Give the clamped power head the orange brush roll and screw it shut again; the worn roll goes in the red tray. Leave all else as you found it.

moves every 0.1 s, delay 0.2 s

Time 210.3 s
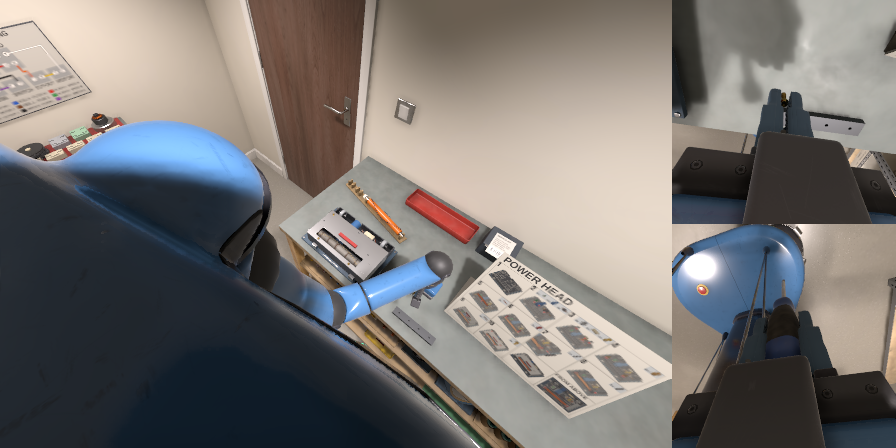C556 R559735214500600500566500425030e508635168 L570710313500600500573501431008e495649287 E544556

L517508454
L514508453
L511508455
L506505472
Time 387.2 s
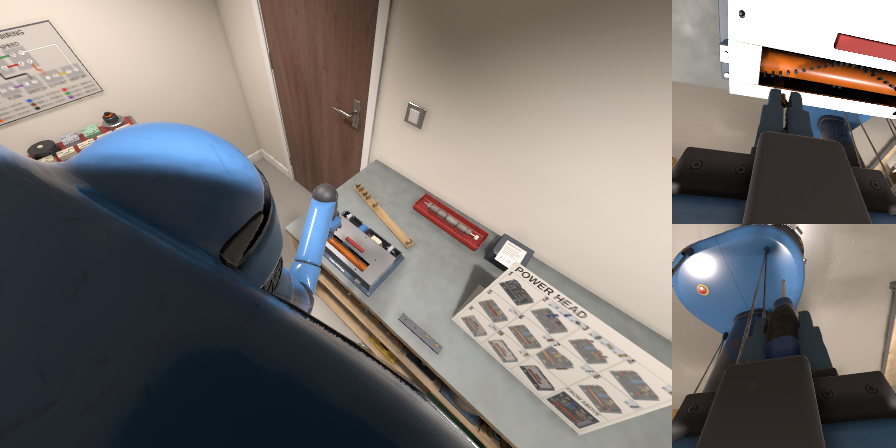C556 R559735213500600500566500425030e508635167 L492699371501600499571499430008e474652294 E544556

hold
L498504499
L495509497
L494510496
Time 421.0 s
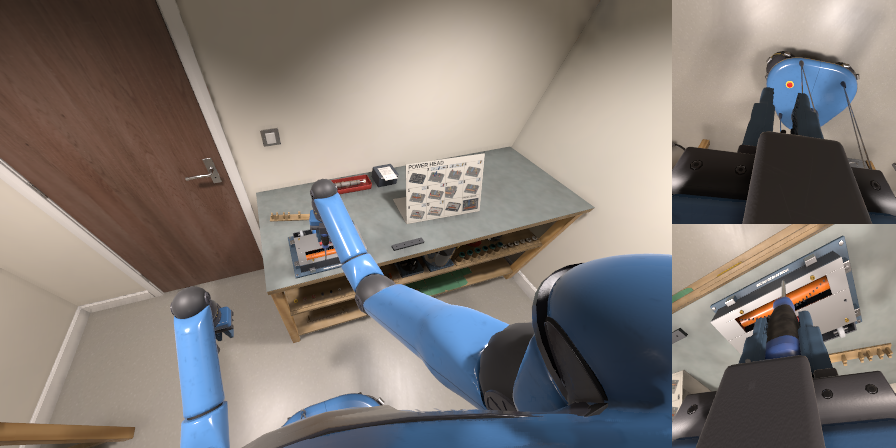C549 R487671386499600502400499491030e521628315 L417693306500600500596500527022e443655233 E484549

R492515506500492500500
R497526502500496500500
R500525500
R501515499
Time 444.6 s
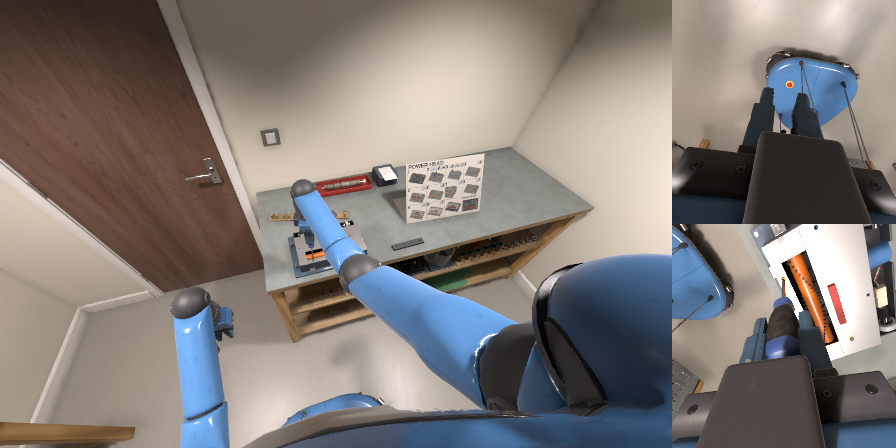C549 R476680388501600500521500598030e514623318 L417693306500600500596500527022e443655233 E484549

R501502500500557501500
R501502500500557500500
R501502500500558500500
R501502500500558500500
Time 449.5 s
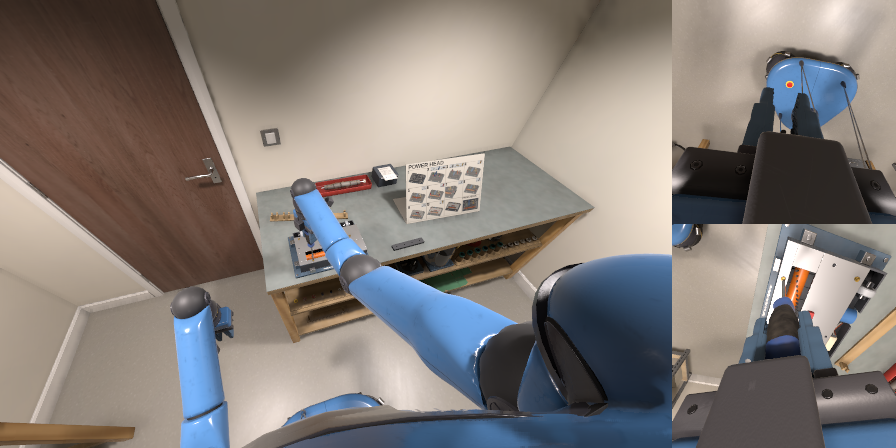C549 R476680388501600500429500571030e515623318 L417693306500600500596500528022e443655233 E484549

R500502500501549500500
R500502500500550500500
R501502500500550500500
R501502500500551500500
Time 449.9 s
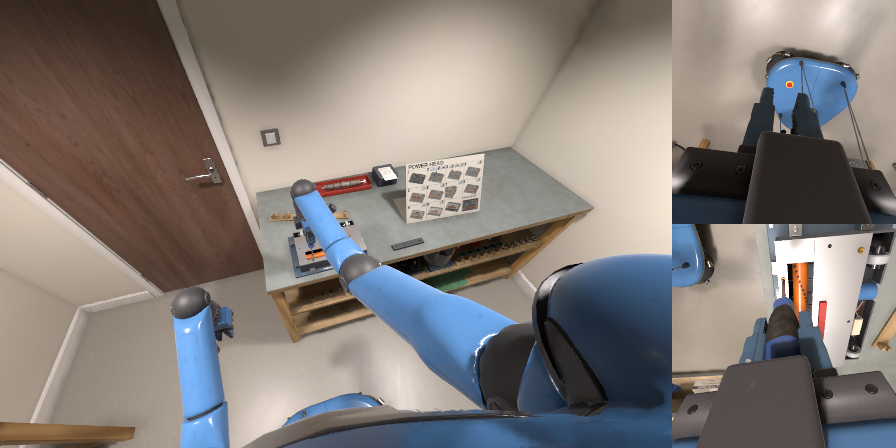C549 R476680388501600500480500598030e514623319 L417693306500600500596500527022e443655234 E484549

R501502500500551500500
R501502500500551500500
R501502500500551500500
R501502500500547500500
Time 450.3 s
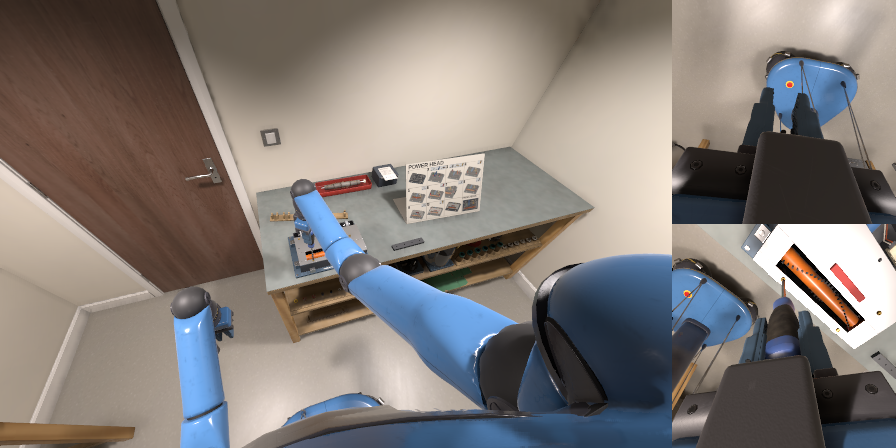C549 R476680388501600500552500585030e514622318 L417693306500600500596500528022e443655233 E484549

R501502500500530500500
R501502500500512500500
hold
hold
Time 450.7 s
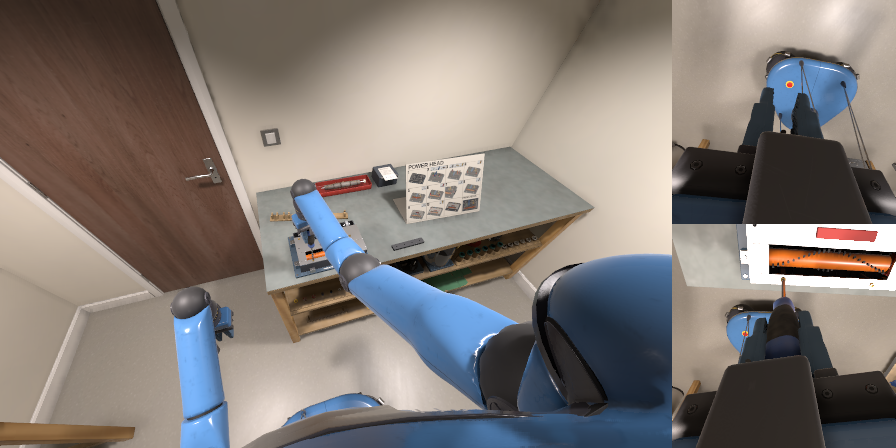C549 R476680388501600500588499547030e514622319 L417693306500600500596500528022e443655234 E484549

R500501500500497500500
R500500500500493500500
R500500500500494500500
hold
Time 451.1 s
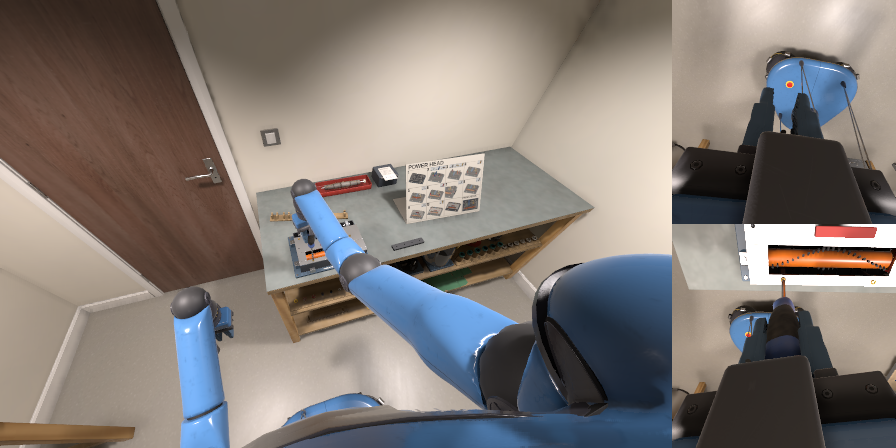C549 R476680388501600500587500549030e515623319 L417693306500600500596500527022e443655233 E484549

hold
R501489500
R502480500500496500500
R510484504499479500500
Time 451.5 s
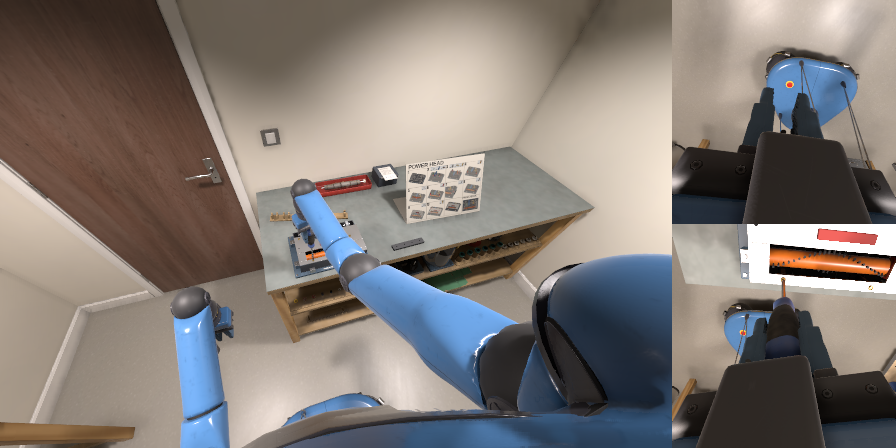C549 R476680388501600500585500553030e515623318 L417693306500600500596500527022e443655233 E484549

R518493507499461500500
R522498508500452500500
R524500509500450500500
R524499508500449500500
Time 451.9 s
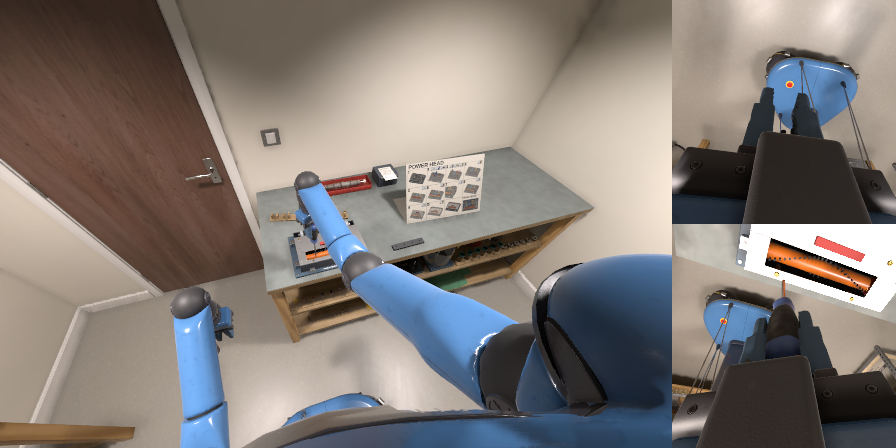C549 R481674390500600499557500582030e518623320 L417693306500600500596500528022e443655233 E484549

R524499508501449500500
R524500507501448500500
R524500506500448500500
R524499506500448500500
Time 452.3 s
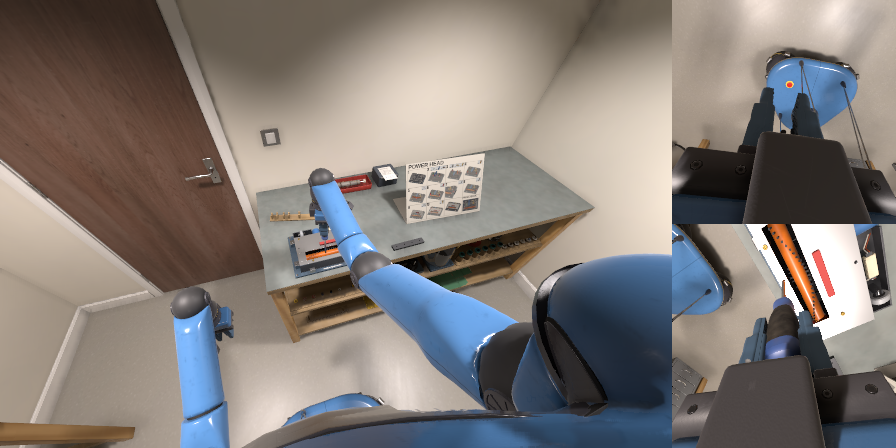C549 R492674394500600500483500599030e523624320 L417693306500600500596500527022e443655233 E484549

R524499506500448499500
R525499505501449499500
R524500505501450500500
R521503504500455500500
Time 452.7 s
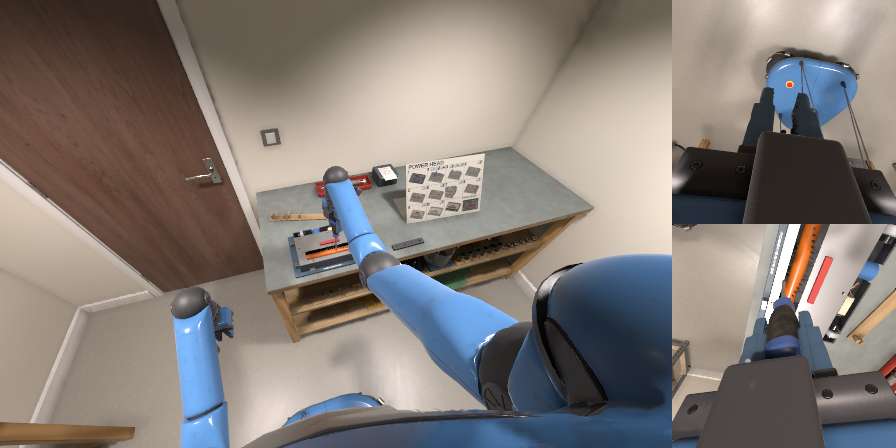C549 R503674397500600500418500557030e528626321 L417693306500600500596500527022e443655233 E484549

R517505502500464500500
R509504501500479500500
R503501500
R500499500
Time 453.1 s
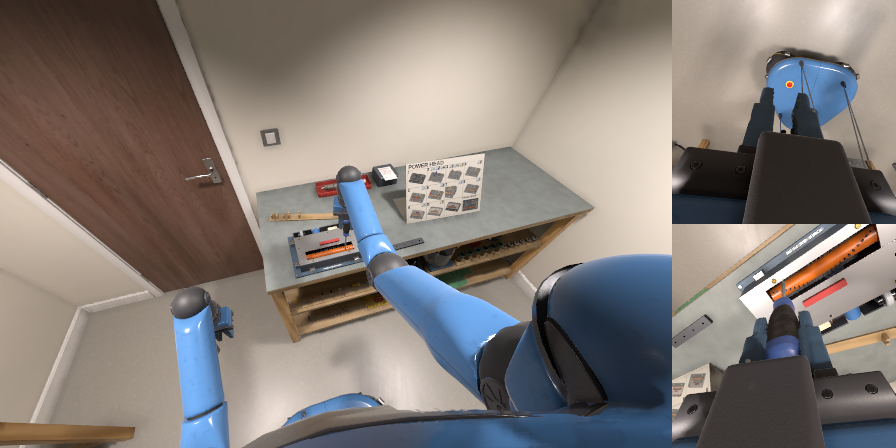C549 R511676398500600501400500500030e532627321 L417693306500600500596500527022e443655233 E484549

hold
R501500500
R506502501
R511505501
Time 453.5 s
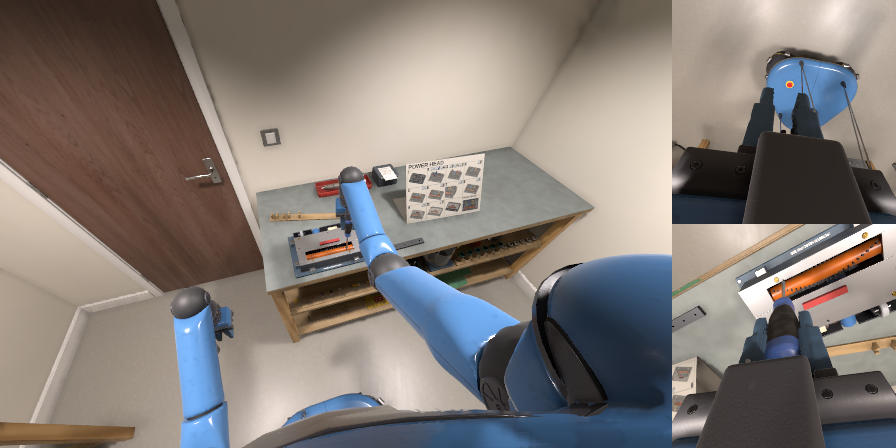C549 R511676398500600501400500498030e532627321 L417693306500600500596500528022e443655233 E484549

R508507500500499500500
R503507500
R500505500
R499503500500504500500
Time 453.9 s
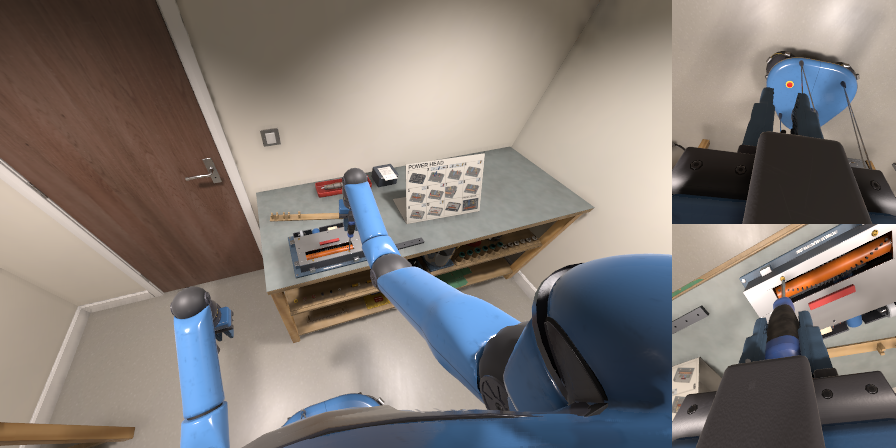C549 R514679399500600500400500497030e533627321 L417693306500600500596500527022e443655233 E484549

R499503500500524500500
R500503500500544500500
R500503500500553500500
R500503500500555500500
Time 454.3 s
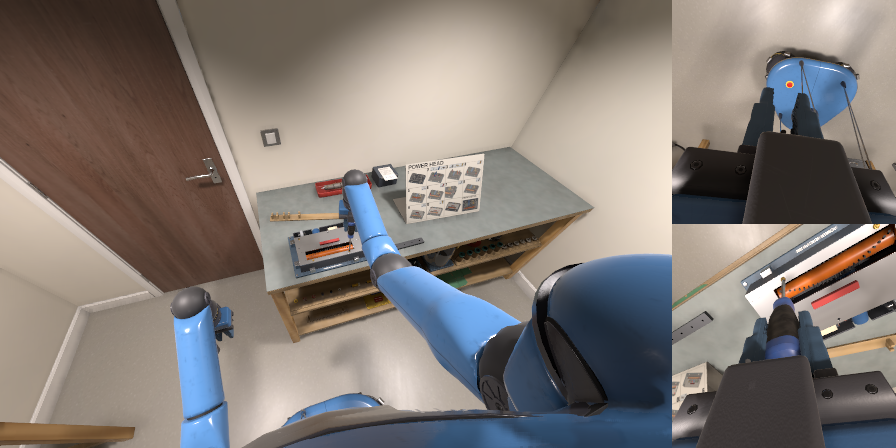C549 R515679399500600501402500522030e533627322 L417693306500600500596500528022e443655234 E484549

R500503500500555500500
R500503500500555500500
R500503500500555500500
R500503500500555500500
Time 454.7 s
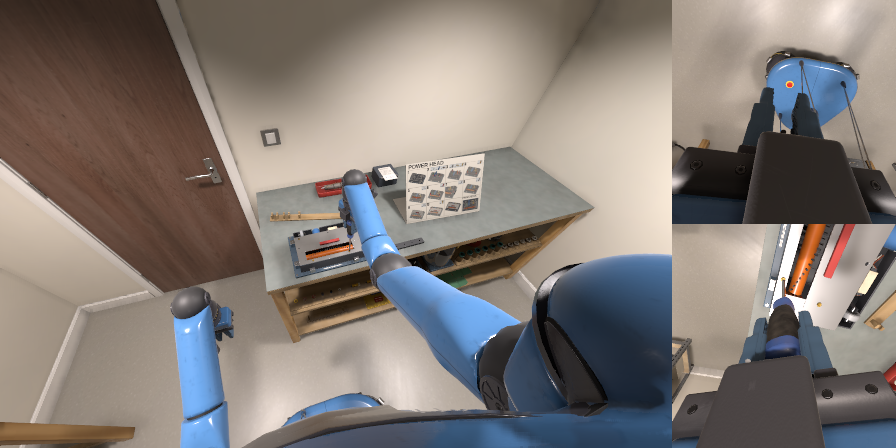C549 R514679399500600500450500586030e533627322 L417693306500600500596500528022e443655234 E484549

R500503500500556500500
R500502500500555500500
R500502500500555500500
R500502500500555500500
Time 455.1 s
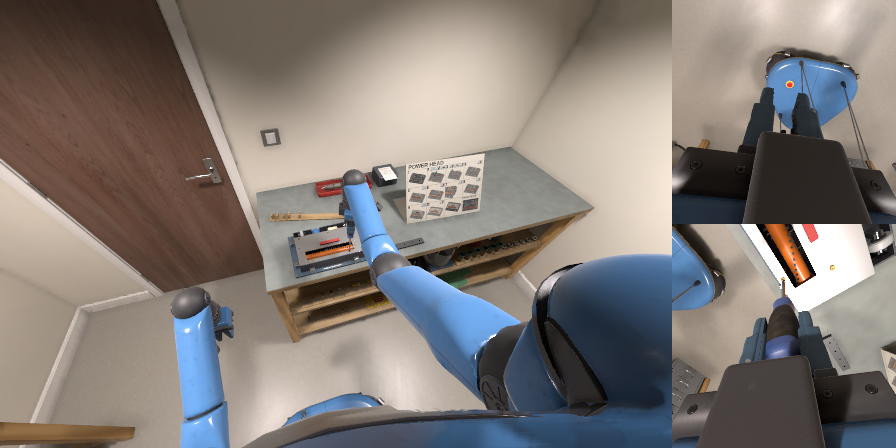C549 R514679399501600500531500595030e533627322 L417693306500600500596500527022e443655234 E484549

R500502500500555501500
R501502500500556501500
R500502500500555500500
R500502500500555500500
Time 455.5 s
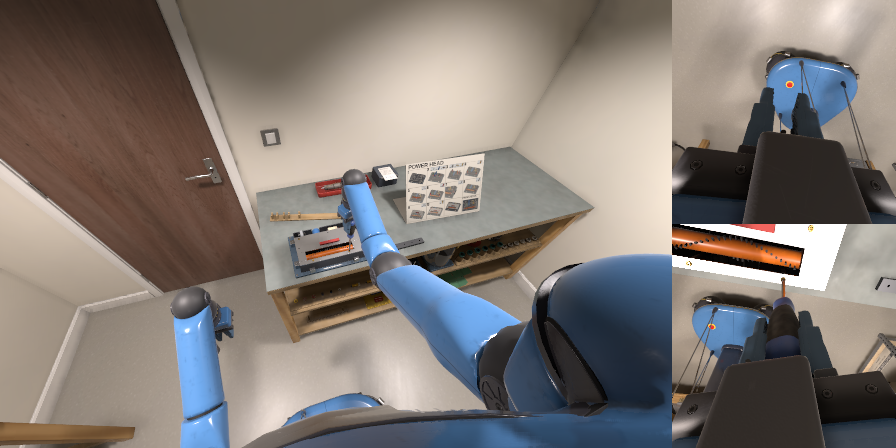C549 R514679399500600500591500541030e533626322 L417693306500600500596500527022e443655234 E484549

R500502500500555500500
R501502500501555500500
R501502499501555500500
R501501499500555501500
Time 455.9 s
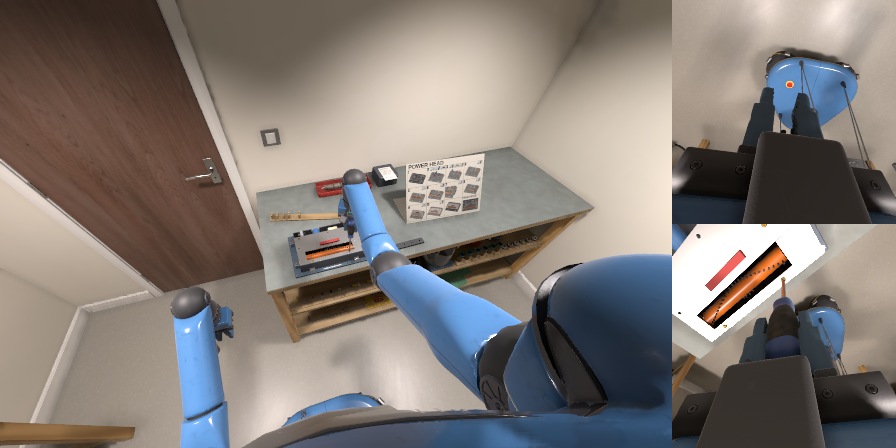C549 R515680400501600499592499460030e533626322 L417693306500600500596500528022e443655234 E484549

R500501500500555501500
R500501500500556500500
R500501499500555500500
R500501499500555500500
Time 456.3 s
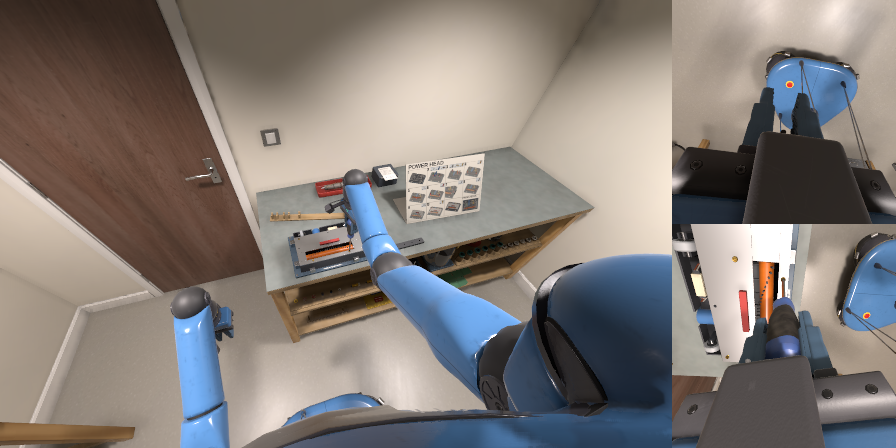C549 R515680399500600500532500405030e533627322 L417693306500600500596500527022e443655233 E484549

R500501499500555500500
R500501499500554500500
R500501499500554500500
R500501500500551500500
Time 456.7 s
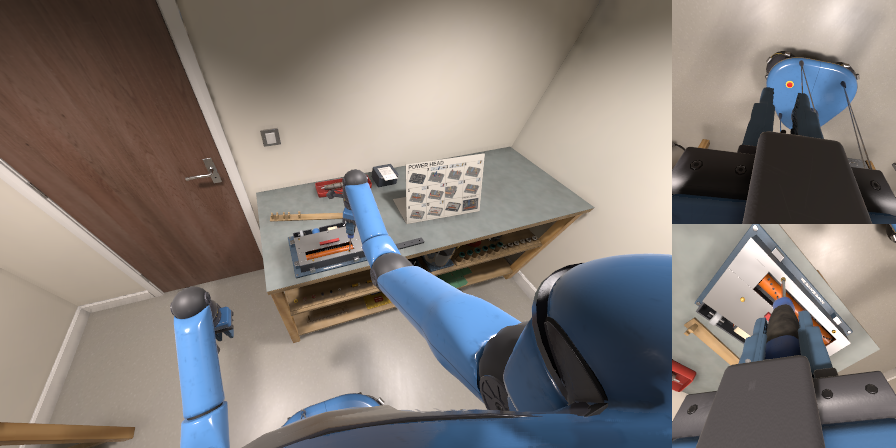C549 R515680399500600500451500413030e533627321 L417693306500600500596500527022e443655233 E484549

R500501500500532500500
R500501500500511500500
hold
hold
